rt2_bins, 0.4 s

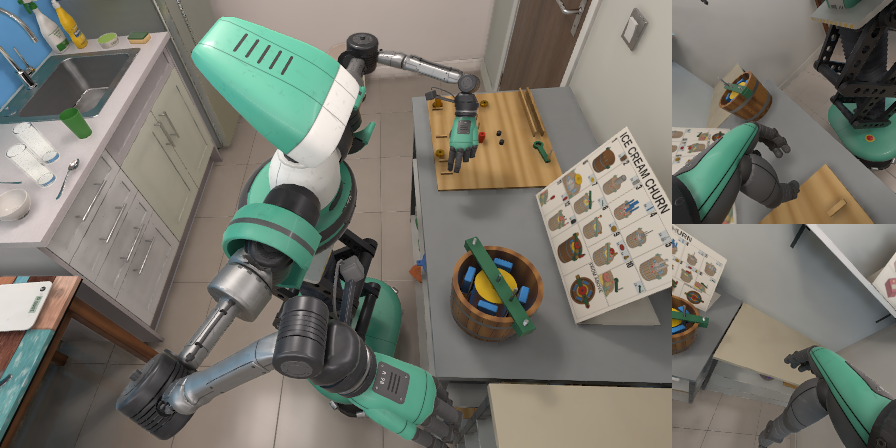R 348 -414 430, 0 0 -100, 100 -1 0, 96, tips 15 -12 123, 21 106 124, 4 106 125, -13 107 122, -28 104 102. L 329 352 130, 0 0 -100, -11 99 0, 41, tips 15 -19 124, 24 -75 125, 6 -75 125, -10 -40 66, -22 -39 59. Base. Camera 368 -540 1004, -29 53 -80, 94 32 -13

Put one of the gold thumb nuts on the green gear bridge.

0 128 128 128 128 128 128 0 128 128 128 128 128 128 128 128 128 128 128 128 128 128 128 111 170 119 127 128 70 145 128 128 128 128 128 128 128 128 128 128 128 128 128 128 128 128 128 128
